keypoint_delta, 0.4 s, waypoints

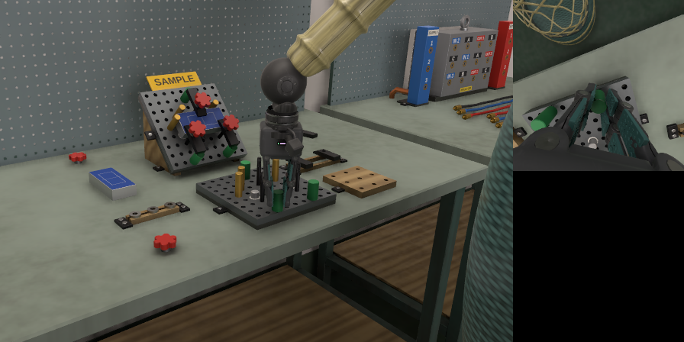R 58 429 991, 0 100 2, -100 0 -3, 20. Base. Camera 489, 1 36 93, 100 -3 0

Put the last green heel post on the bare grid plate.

R500500500512500500488500499
